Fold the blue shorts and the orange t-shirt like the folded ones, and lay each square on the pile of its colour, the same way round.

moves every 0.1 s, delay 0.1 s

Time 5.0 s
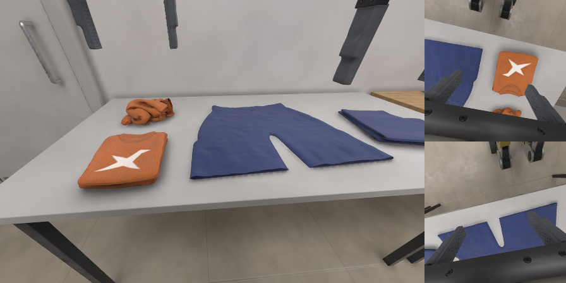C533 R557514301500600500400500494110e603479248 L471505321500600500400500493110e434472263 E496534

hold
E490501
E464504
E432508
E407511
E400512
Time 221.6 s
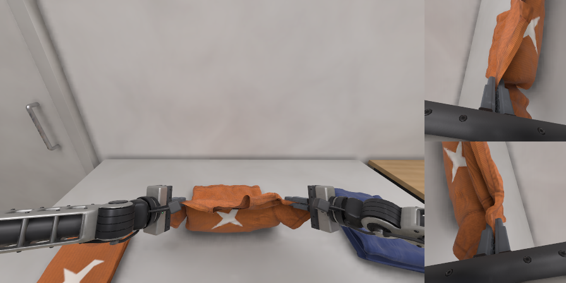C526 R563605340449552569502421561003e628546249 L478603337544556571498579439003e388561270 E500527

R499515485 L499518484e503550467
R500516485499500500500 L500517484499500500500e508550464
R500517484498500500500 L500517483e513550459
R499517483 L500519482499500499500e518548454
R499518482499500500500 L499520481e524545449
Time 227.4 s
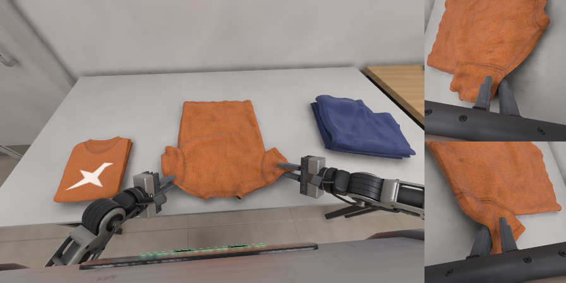C554 R560625308443562553497433574016e629544239 L469626297544566561503567426014e417588197 E496555

R516500506e502484514 L485500505
R519499508e501487510 L484500505
R518500506 L484500505
R515500505 L485499505
R512500505 L488499504
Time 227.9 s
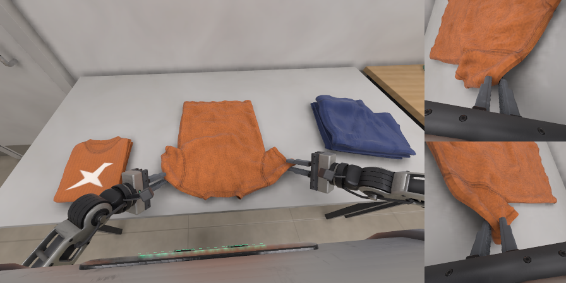C554 R570625311443562553497433574016e630537244 L459626300544566561503567426014e408585200 E496555

R508500503 L492500502
R505500501 L495501501
R502500501
hold
hold
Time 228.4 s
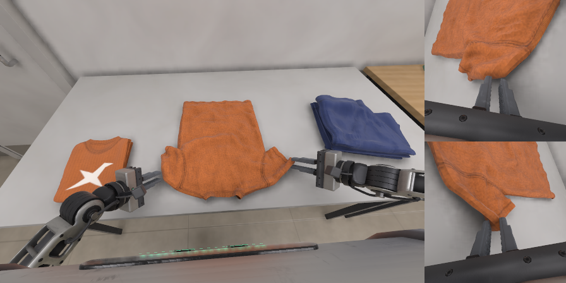C554 R573625313442562553497433574016e630536244 L456626301544566561503567426014e406584201 E496555

hold
R502500500 L496497500500500500506
R504500500500500500504 L491494501500500500516
R507498501 L486490501
R510497501500500500506 L484485501498500501505
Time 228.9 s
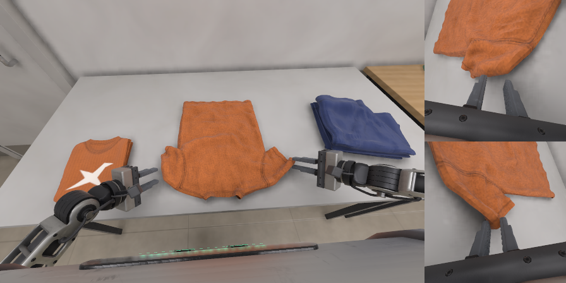C554 R574625313442562553497433574020e630536244 L454624301544566561503567426030e404582201 E496555

R513496502 L488479502494499501500
R513495502500499501504 L494475505490499500505
R511494502 L498473507488500500500
R510494503500500500504 L499473507487500501505
R507493503 L499473507487499501500
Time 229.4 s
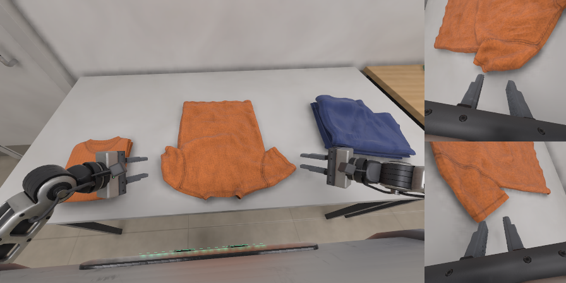C554 R581622314442562553497433575032e631531244 L449610304542577548503552415045e395579213 E496555

R505492502500500500503 L499472508488499500505
R504490502 L499473509488500500500e494500543
R503489503500500500504 L499475509487500501500e498499545
R503489503 L501477510488499502500
R503488503500500500504 L503478511489499504500
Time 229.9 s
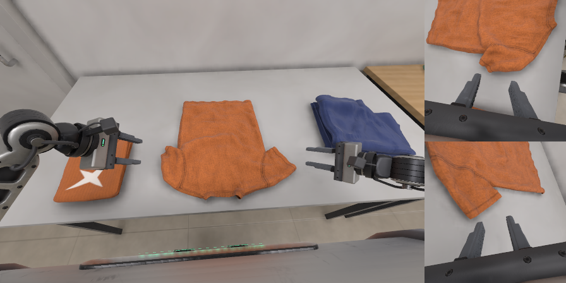C554 R584617315442562553497433574039e631526243 L449596309540587530504531405050e392579237 E496555

R502486503 L505479512488500505500
R502484503500500500503e499484503 L506479514488500505500e503483551
R502483503e498482504 L508480515489499505500e500475548
R501483504500500500503e497482505 L509481515490499505500e504473545
R500484504e497482505 L510483515490499505500e507476539
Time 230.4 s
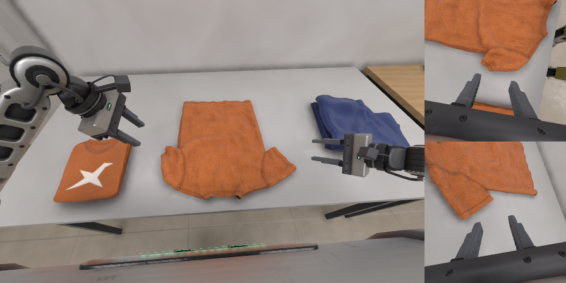C554 R585609317442562553497433575049e630519244 L452585315531594512503512401050e394571259 E496555

R500486503e497483505 L509486513492499504500e509479532
R501489502e497487504 L506490509494499503500e506485521
R500493501e498492503 L503494506e503490512
Re499497501 L502497503499500500500e501495505
R500499500
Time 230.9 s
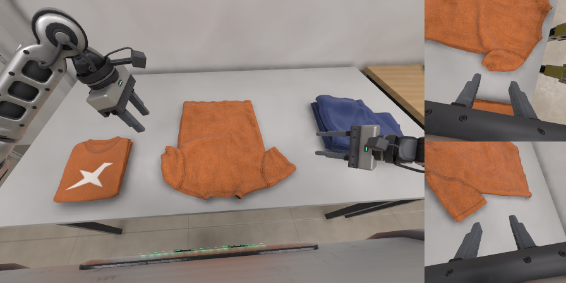C554 R585602318442562553497433575049e628511247 L455580321526597501504500400050e397561275 E496555

hold
hold
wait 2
R500500502500502501500
R501501504500504501500
R502501506500505501500
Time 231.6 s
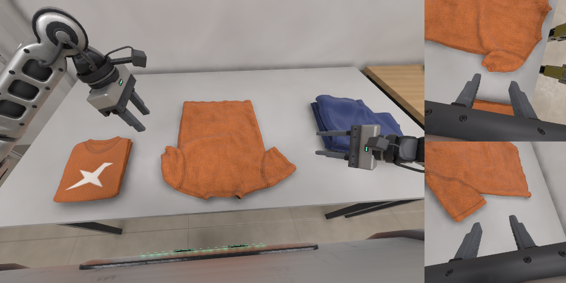C554 R585602319442561554499433575049e629512246 L456580321526597501504500400050e397561275 E496555

R502501507500506501500
R501501509500508502500
R501502510500509503500
R500502511499510503500
R498503512498511504500e503517494
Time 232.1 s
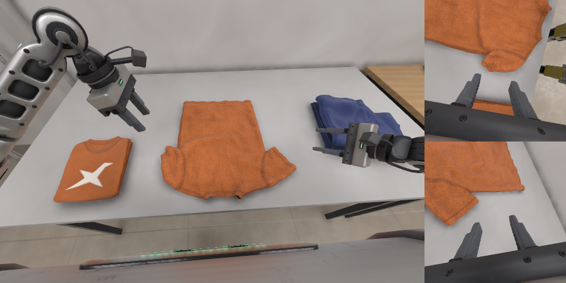C554 R586603323448559562512434574049e630517244 L456580321526597501504500400050e397561275 E496555

R495503513497511504500e503520494
R492504514496511505500 L500500500
R489505513496510506500
R485505513495509506500
R480504513493508506500
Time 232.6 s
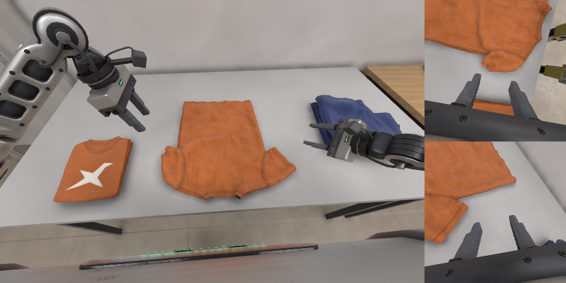C554 R582605330455559567531440574049e631526243 L456580321526597501504500400050e397561275 E496555

R475503512492507506500
R470503510491505506500e497520514
R466501508490503506500e495516519
R460498507489501506500e493516523
R457497504489498504500e492514525
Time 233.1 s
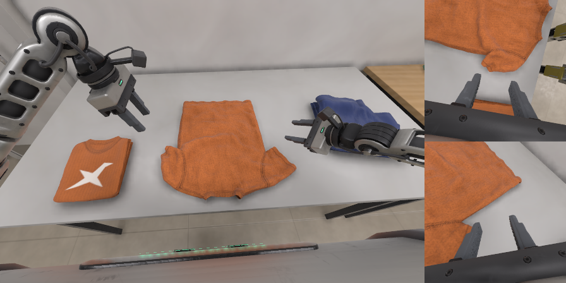C554 R565607336455565561547459578049e628539253 L456580321526597501504500400050e397561275 E496555

R458495500489496502500e490511527
R458492497489495500500e489505529
R460490493489493498500e488501530
R463489490489491497500e487498530
R467489487489491495500e486494530
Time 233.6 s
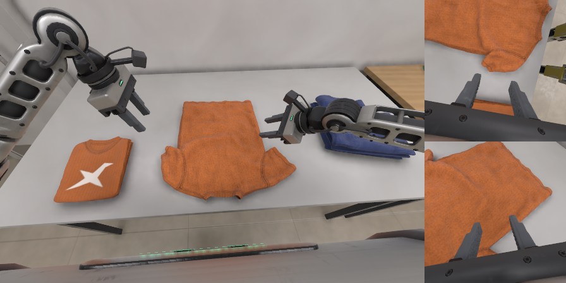C554 R544604335450575544541476588049e624542265 L456580321526597501504500400050e397561275 E496555

R472488485490490493500e486488529
R478487483491490491500e485483528
R484487482492490489500e486480525
R489488483493490488500e485480523
R495489483494491488500e486479519
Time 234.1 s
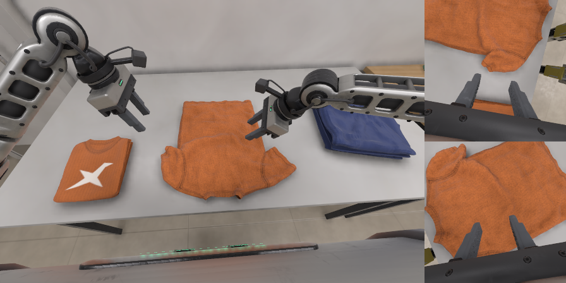C554 R530597325458589517519490598049e614533283 L456580321526597501504500400050e397561275 E496555

R500489484495492487500e487478517
R503488486495493486500e486477515 Le500499500
R505489488496494487500e485477513
R508489490497495488500e488480509
R509489491497496488500e490481507
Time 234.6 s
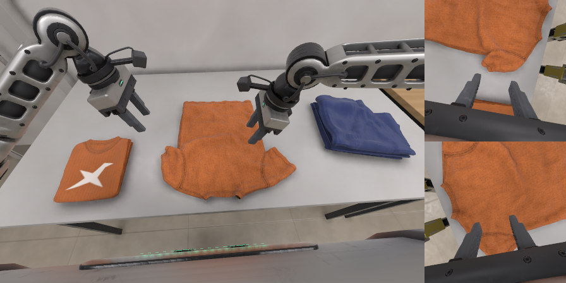C554 R530591318478597505504495600049e608522290 L456580321526597501504500400050e397561275 E496555

R509491492497496490500e489481506 L500500500
R508493494498497491500e492484504
R507493496499498492500e494488503
R506494496499499494500e495491502
R504496498499499496500e497493501
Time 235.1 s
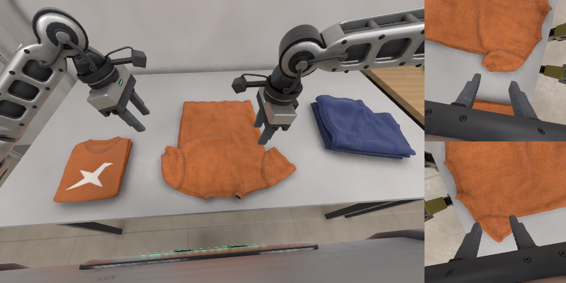C554 R535586314498600500497500600049e603513293 L456580321526597501504500400050e397561275 E496555

R502498499
hold
hold
hold
B500500497
B500500490
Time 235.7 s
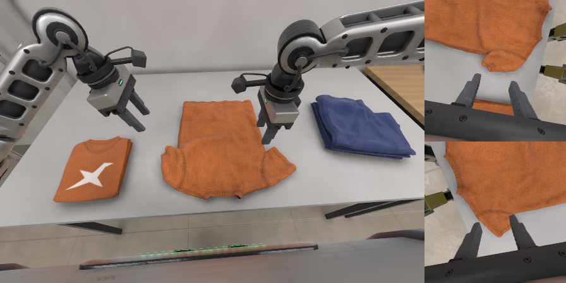C554 R536585313500600500496500600049e603512293 L456580321526597501504500400050e397561275 E496555

B500500482
B500500474
R501500500 L501500500 B500500466
B500500459
B500500452
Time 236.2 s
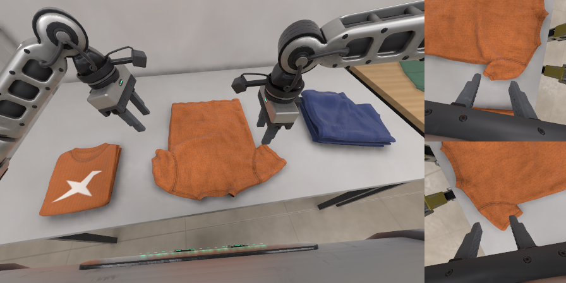C554 R536585314500600500496500600049e603512292 L456580321526597501504500400050e397561275 E496555

B500500446
B500500440
B500500435
R501500500 L501500500 B500500430
B500500426
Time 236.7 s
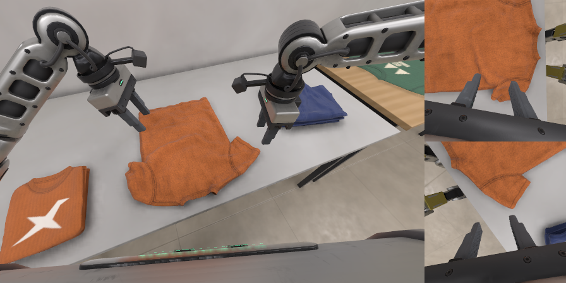C554 R536585314500600500496500600049e601512295 L456580321526597501504500400050e396561272 E496555

B500500423
B500500421
L500500500500501500500 B500500420
B500500419
L500500500500500500500 B500500419
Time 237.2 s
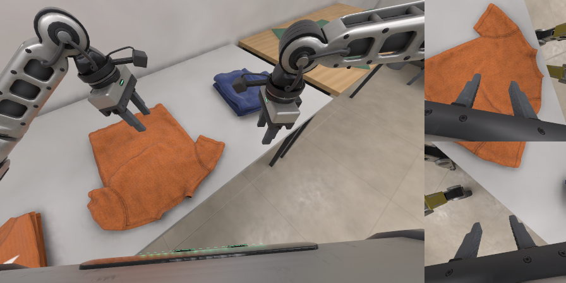C554 R536585314500600500496500600049e601512295 L456580321526597500503500400050e396561272 E496555

B500500420
B500500422
B500500425
B500500428
B500500432
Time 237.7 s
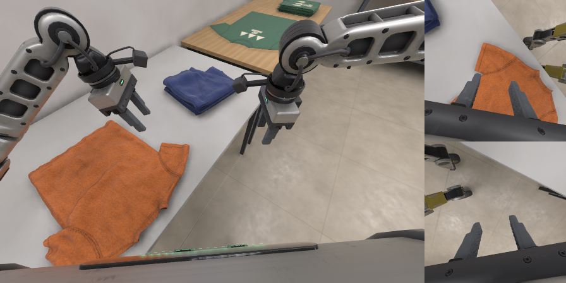C554 R536585314500600500496500600049e601512295 L456580321526597500503499400050e396561272 E496555

B500500437
B500500443
B500500449
B500500455
R499500500 L499500500 B500500462
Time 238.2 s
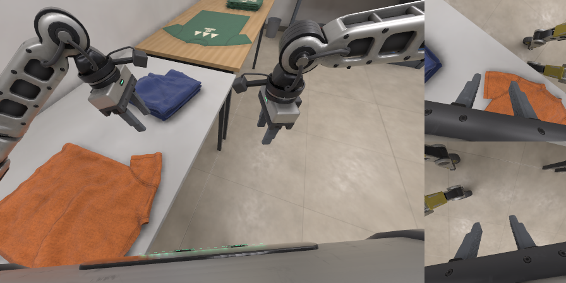C554 R536585314500600500496500600049e603512292 L456580321526597500503500400050e398561275 E496555

B500500470
B500500478
B500500486
R499500500 L499500499 B501500494
B508500499
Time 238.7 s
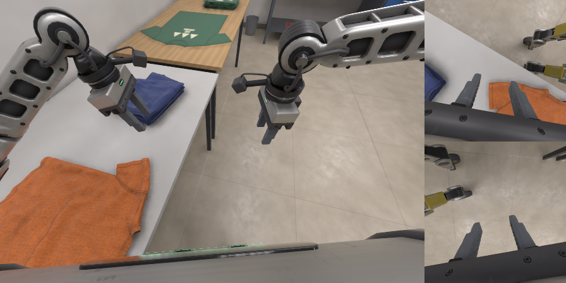C554 R536585314500600500496500600049e603512293 L456580321526597500503500400050e397561275 E496555

B521500500
R500501502 B532500500
B533500500
L500500501 B523500500
B508500501
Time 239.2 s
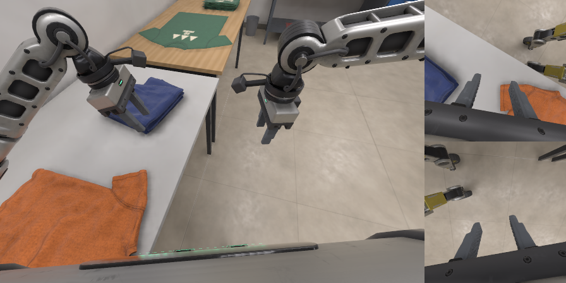C554 R536585313500600499496501600049e603512290 L456580320526597500503499400050e397561273 E496555

B499500506
B497500514
B499500523
L499501501500499500500 B500500531
B500500538
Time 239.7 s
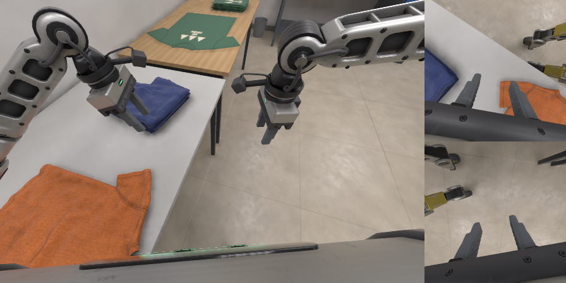C554 R536585314500600500496500600049e603512291 L456580321526597500503500400050e398561276 E496555

R499500500 B500500544
B500500551
L499500500 B500500557
B500500563
B501500567
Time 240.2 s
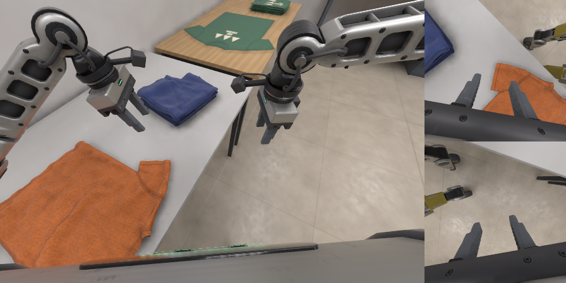C554 R536585314500600500496500600049e602512293 L455580321526597501504500400050e397561275 E496555

B501500571
B500500575
B500500578
B500500580
B500500581
